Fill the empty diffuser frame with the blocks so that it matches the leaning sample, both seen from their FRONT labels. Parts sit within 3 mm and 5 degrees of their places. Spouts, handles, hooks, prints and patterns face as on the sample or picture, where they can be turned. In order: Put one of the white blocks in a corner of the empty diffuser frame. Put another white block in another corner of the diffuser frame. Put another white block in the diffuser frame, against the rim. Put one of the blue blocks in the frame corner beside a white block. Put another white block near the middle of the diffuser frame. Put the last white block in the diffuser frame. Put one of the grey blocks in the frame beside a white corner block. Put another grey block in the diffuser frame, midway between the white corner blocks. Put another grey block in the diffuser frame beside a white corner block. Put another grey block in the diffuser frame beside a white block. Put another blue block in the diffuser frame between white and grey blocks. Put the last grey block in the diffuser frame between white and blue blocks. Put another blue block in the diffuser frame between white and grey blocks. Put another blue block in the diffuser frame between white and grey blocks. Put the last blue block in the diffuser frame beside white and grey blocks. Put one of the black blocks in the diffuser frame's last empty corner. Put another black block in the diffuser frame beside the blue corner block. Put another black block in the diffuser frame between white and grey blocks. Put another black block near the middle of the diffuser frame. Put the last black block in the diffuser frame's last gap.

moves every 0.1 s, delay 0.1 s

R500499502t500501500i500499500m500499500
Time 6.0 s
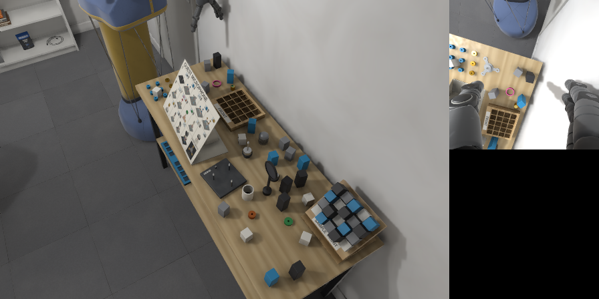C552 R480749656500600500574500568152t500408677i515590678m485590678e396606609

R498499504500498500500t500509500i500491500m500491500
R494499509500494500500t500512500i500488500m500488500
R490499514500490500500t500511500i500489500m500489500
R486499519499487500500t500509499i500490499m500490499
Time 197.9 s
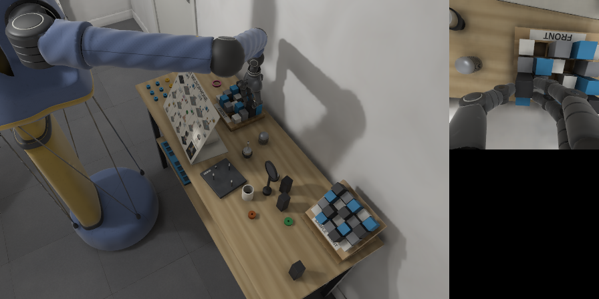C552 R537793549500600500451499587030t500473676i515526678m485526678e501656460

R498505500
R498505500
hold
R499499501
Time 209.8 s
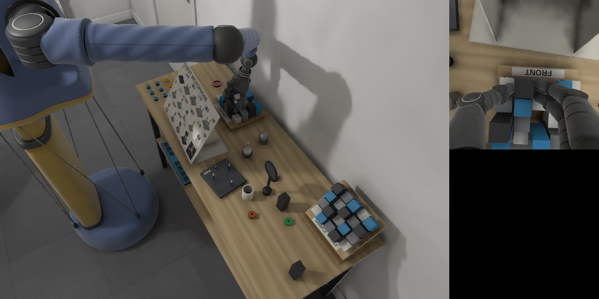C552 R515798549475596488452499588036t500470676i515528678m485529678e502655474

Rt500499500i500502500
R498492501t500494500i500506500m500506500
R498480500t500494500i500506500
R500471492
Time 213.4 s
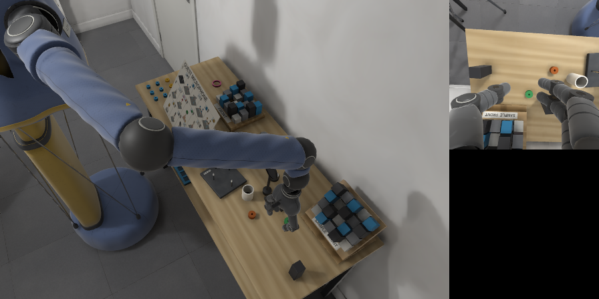C552 R553776381495600499452498588052t500462676i515536678m485536678e459643367

R522520458500499497500
R522520458500499497500
R522519461500500497500
R519516467500500497500
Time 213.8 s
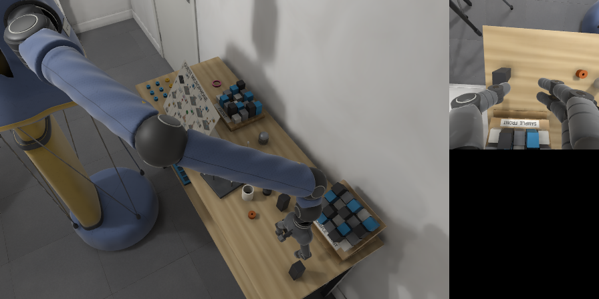C552 R563786361497600500451498587052t500462676i515536678m485536678e466648374

R514512476
R508506486500500498500e514528521
R502501496
hold
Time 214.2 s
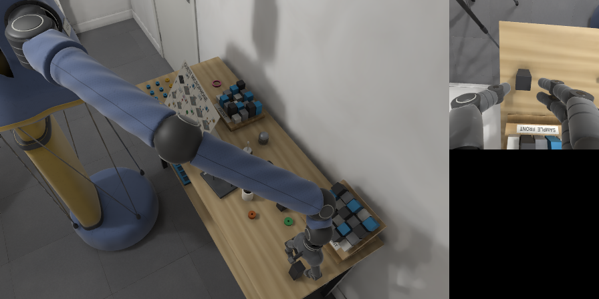C552 R570792350499600501451499587052t500462676i515536678m485536678e473658383

R498498502
hold
R497502502
R496508502e506520511
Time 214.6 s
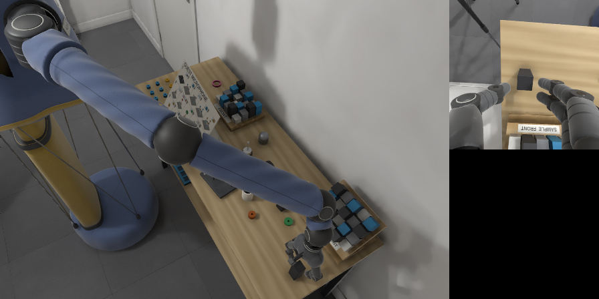C552 R570792349500600501451499587052t500462676i515536678m485536678e472658383

R496512501500501500500t500502500i500498500m500498500e506525513
R496512500t500509498i500492498m500493498e507524514
R497509501t500503500i500497500m500497500e507523515
R497506502t500511497i500491498m500492498e507521515
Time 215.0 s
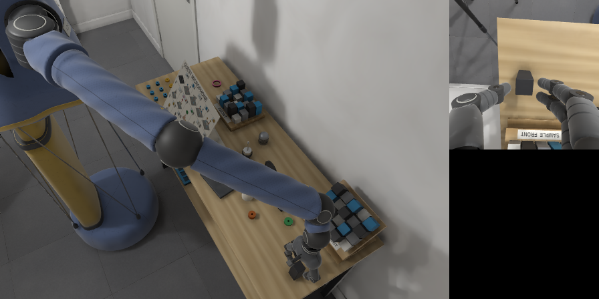C552 R570797349500600501452499588048t500464676i515534678m485535678e473663383

R497503502t500498501i500502501m500501501
hold
hold
Rt500503501i500496501m500497501
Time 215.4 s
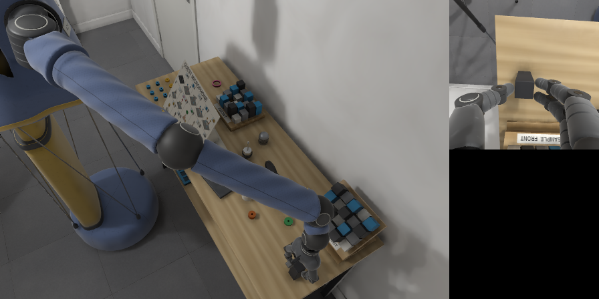C552 R569800349500600501452499588041t500468676i515531678m485532678e473666384

Ri500495500m500495500
Rt500505500i500494500
Rt500505500i500494500m500495500
Rt500505500i500494500m500495500
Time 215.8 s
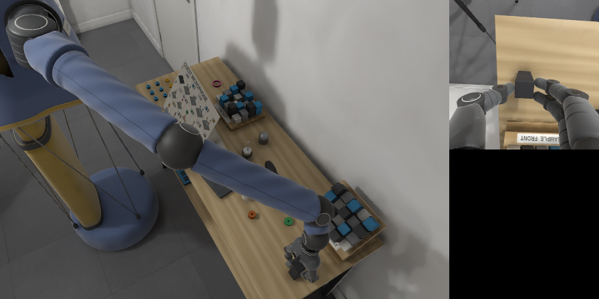C552 R569800349500600501452499588036t500470677i515528678m485529678e473666384

Rt500501500i500499500m500495500
Rt500509497i500493498m500494498
Rt500518493i500486495m500488495
R497496502t500526489i500480492m500482493
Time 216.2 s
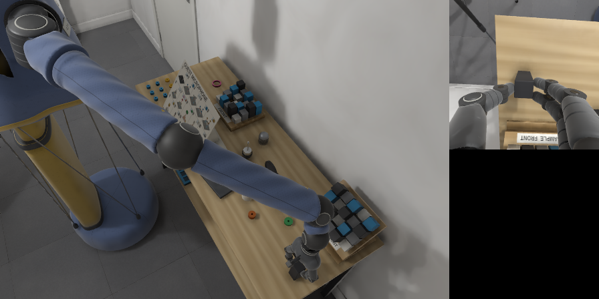C552 R569800349500600501452499588033t500471677i515526679m485526679e473666384

R495489506t500524490i500481493
R492480511t500524491i500481493m500482494
R487473520
R483470531
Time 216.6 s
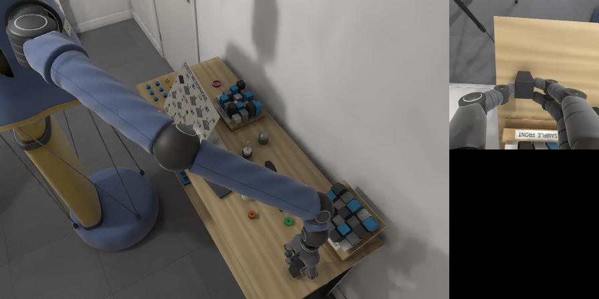C552 R568796352500600501452499588030t500473676i515525678m485526678e470662380

R479470539
R478473544
R477477546
R477481548
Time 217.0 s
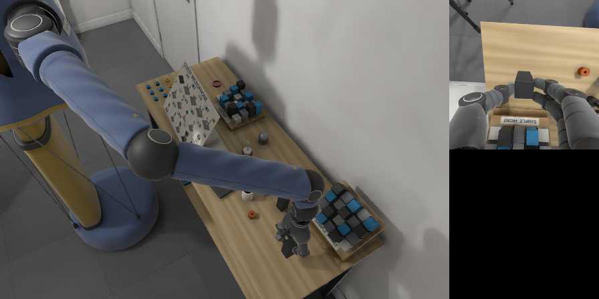C552 R561784368501600500452500588030t500473676i515525678m485526678e459653367

R476484549e493493494
R475485549
R476484549
R476484549
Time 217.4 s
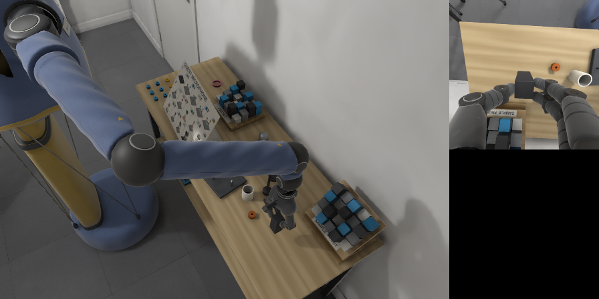C552 R551777389501600500452500588030t500473676i515525678m485526678e453649361

R475484549
R476484549
R476484549
R477484550e508494507
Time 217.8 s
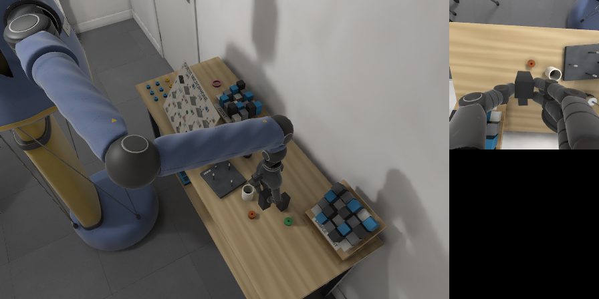C552 R541770410501600500452500588030t500473676i515525678m485526678e451649360

R478485551e512493511
R479484551e513495511
R481484550e515496513
R483484551e518496517
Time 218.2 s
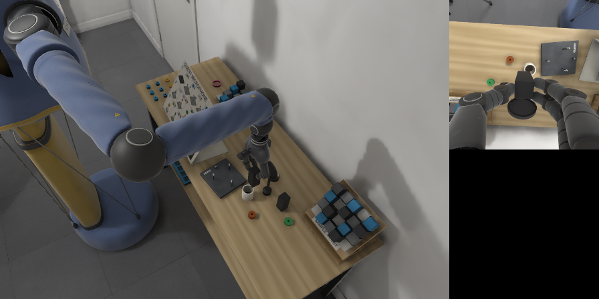C552 R531764432501600500452500588030t500473676i515525678m485526678e454646363

R485484552e520495519
R487484552e522494522
R489484553e525487527
R491485553e526483531
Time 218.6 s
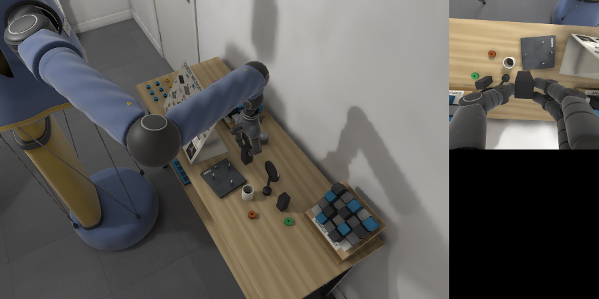C552 R525757454500600500452500588030t500473676i515525678m485526678e463643372

R493485553e526479534
R495486553e526479537
R498494554e527485541
R499504554
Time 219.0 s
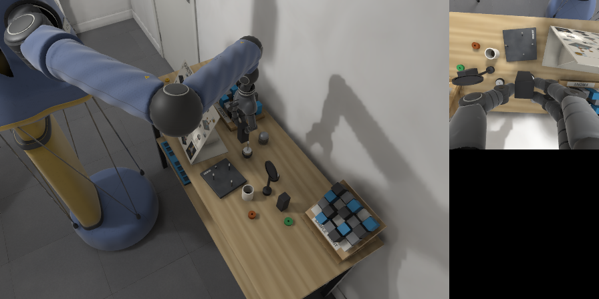C552 R523751478500600500452500588030t500473676i515525678m485526678e475634387

R500509553
R501510553
R501511554e523506547
R500512553e521506548
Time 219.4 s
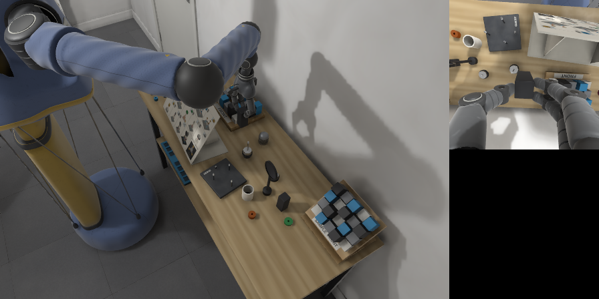C552 R524755502499600500452499588030t500473676i515525678m485526678e487633408

R500511553e518506546
R501511553501499499500
R501511553
R501511553
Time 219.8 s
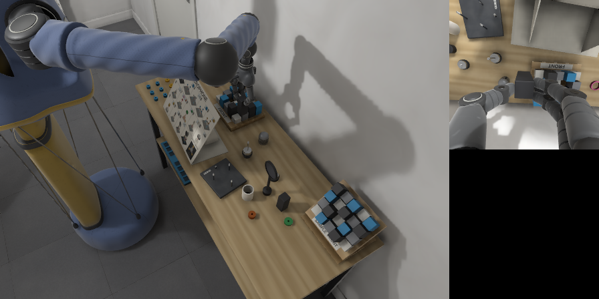C552 R525761526499600500452499588030t500473676i515525678m485526678e496635430

R501511554e511509551
R501511553
R500511550
R500511545
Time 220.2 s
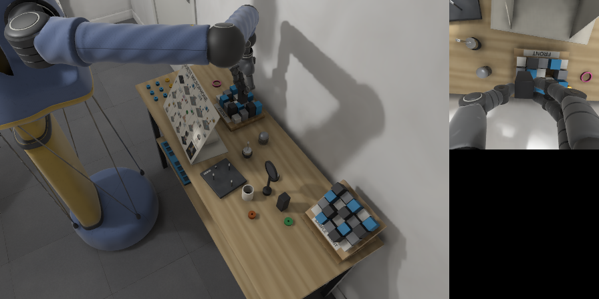C552 R526767549499600500451499587030t500473676i515525678m485526678e501639453

R500508535
R500505525
R499502513
hold
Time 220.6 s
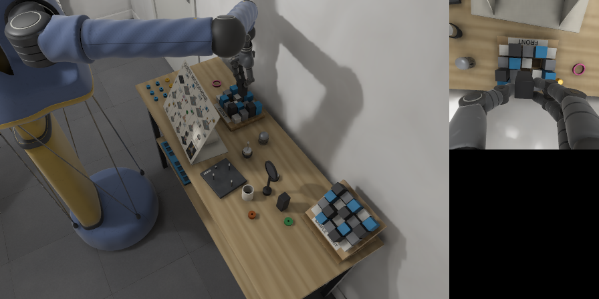C552 R527772565499600500452499587030t500473676i515525678m485526678e502644468

hold
hold
R499502502
R499507503
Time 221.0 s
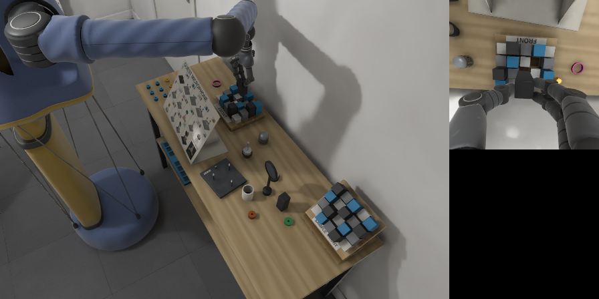C552 R527772566500600501451499587030t500473676i515525678m485526678e502644469

R499518503e501510508
R499527501
R498530500
R498529500
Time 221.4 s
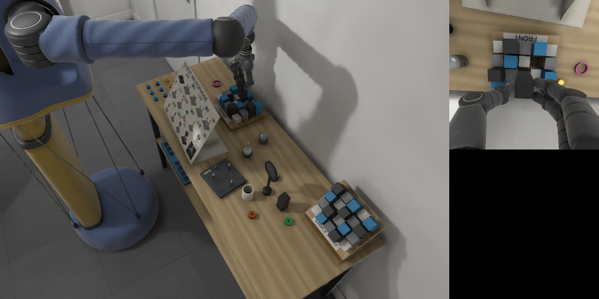C552 R527780567500600501451499587030t500473676i515525678m485526678e502648472

R499523501
R498519501
R498512501
R498508500
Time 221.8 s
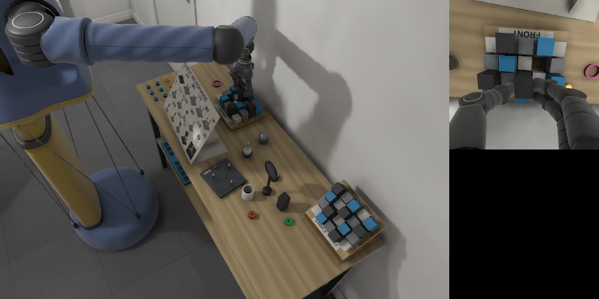C552 R527791567500600501451499587030t500473676i515525678m485526678e502656474

R499506500
R499506500
R499505500
R499505501
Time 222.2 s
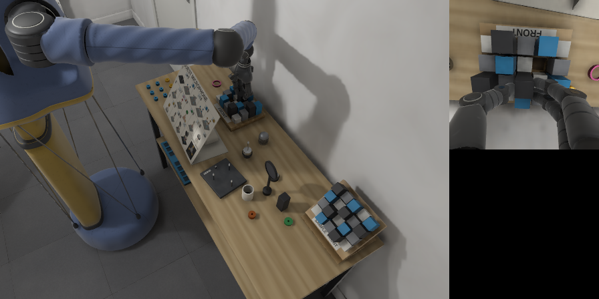C552 R527795567500600501451499587030t500473676i515525678m485526678e501659474

Re500502505
hold
R498499500
hold
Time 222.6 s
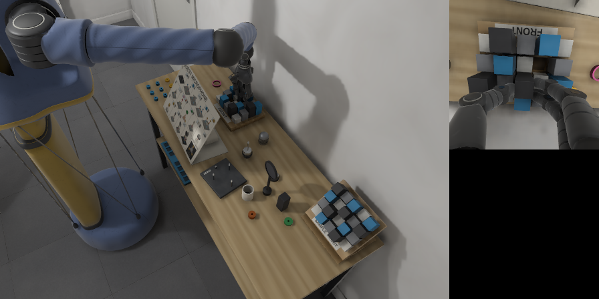C552 R527797567500600501451499587030t500473676i515525678m485526678e501659475

Rt500518494i500485495m500486496
Rt500506499i500495499m500495499
Rt500499500i500501500m500501500
Rt500498500i500502500m500502500
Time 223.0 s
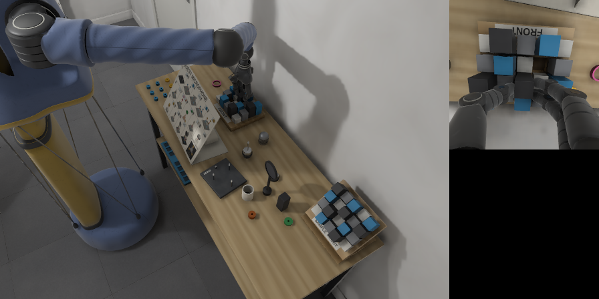C552 R527797567500600501451499587031t500472677i515526678m485526678e501659475

Rt500497500i500503500m500503500
Ri500503500m500504500
Rt500498500i500503500m500503500
hold
Ri500502500
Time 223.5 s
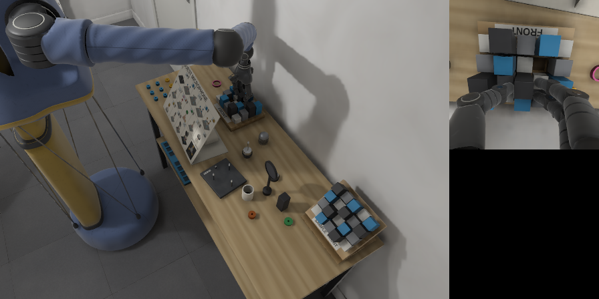C552 R527797567500600501451499587039t500469677i515530678m485530678e501659475

Rt500499500
R499496500t500496500i500504500m500504500
R499487500t500494500i500505500m500506500
R499476498500499500500i500505500
R503470485500495500500
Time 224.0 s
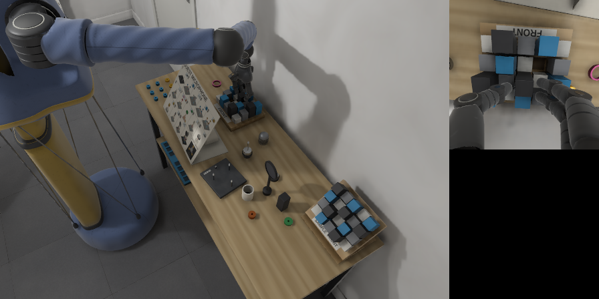C552 R527794567500600501451499587048t500464677i515534678m485535678e501658474

R506469469499490500500
R509474458500486500500
R511481452500484500500e498479461
R512484449499484500500e497480463
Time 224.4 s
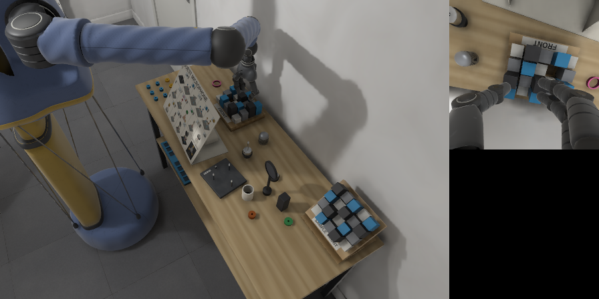C552 R531782552501600501437499578052t500462677i515537678m485537678e502649461

R512483451499484500500e495483462
R511484451500483501500e493484461
R511485450499483501500
R512481450499484500500
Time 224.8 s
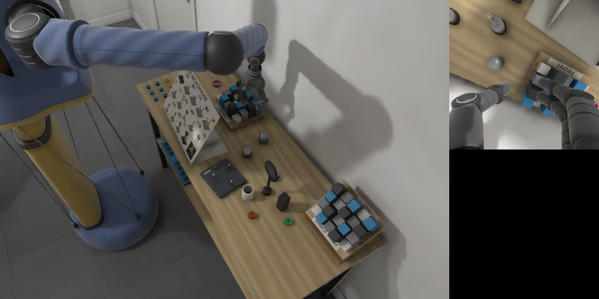C552 R536776530500600501419499559052t500462677i515537678m485537678e499640443

R511483450499484500500
R511483450500484500500e489488466
R512483450500484500500e488488467
R512483451500483500500e487498465
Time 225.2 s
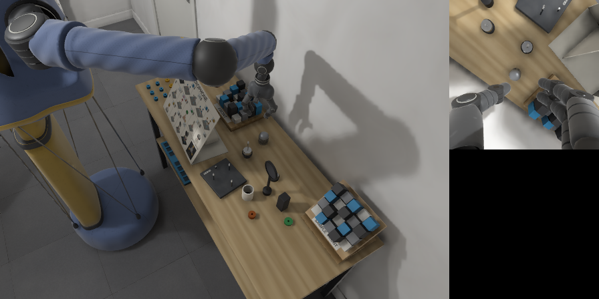C552 R542769507500600501407499537052t500462677i515537678m485537678e494633425

R511484450499483500500e486505464
R511484449499484499500
R512483450499484499500
R512483451499484500500
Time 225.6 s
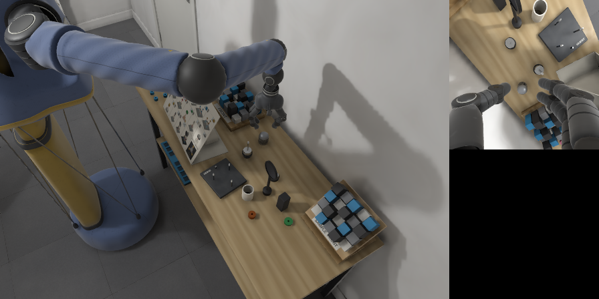C552 R548762484500600501401500512052t500462677i515537678m485537678e487632407

R511485451499483500500e486492477
R512488450500483500500e486496477
R512491449500483500500e486509475
R512496447499483500500e487513477
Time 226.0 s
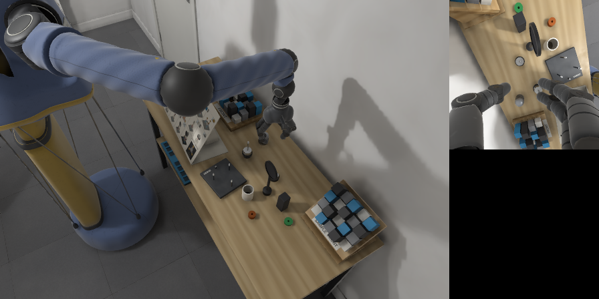C552 R553757462500600502401500486052t500462677i515537678m485537678e479628395

R512499447499483499500e488507481
R512499448499483499500e490504485
R511501450499483499500e492506488
R510510453499484500500e494514490
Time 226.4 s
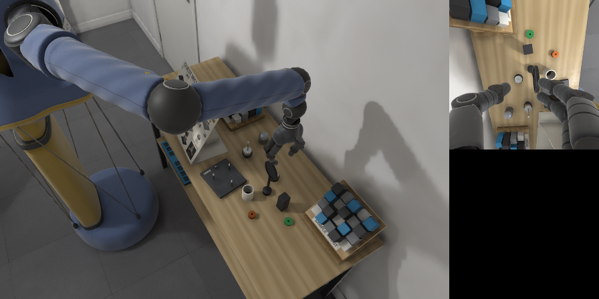C552 R559757438500600501408500460052t500462677i515537678m485537678e473631385

R509521458499486500500e498520494
R506535471499491499500e504521502
R503546485500495499500e508520508
R501549494500497499500e511523513
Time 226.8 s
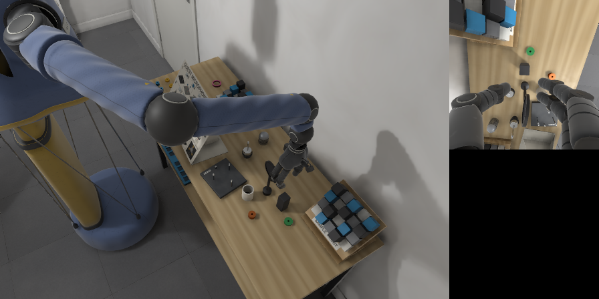C552 R563770422499600501417500445052t500462677i515537678m485537678e471638381

R500545498e511522513
R498536499499499499500e509524509
R498526499500499499500e505524506
R498514500
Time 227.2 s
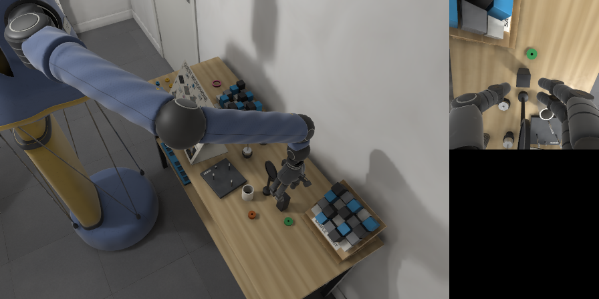C552 R564788420499600500418499442052t500462677i515537678m485537678e475646385

hold
hold
hold
hold
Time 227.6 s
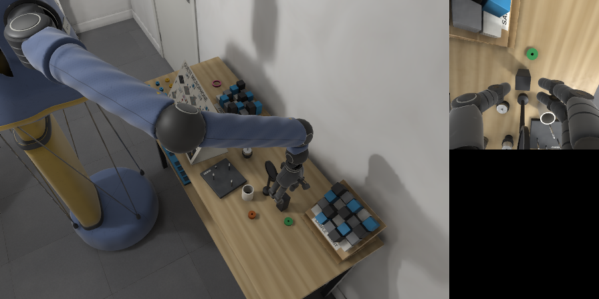C552 R564791420500600501418500442052t500462677i515537678m485537678e475650385

hold
hold
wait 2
R500504502
R501511503t500503500i500497500m500497500
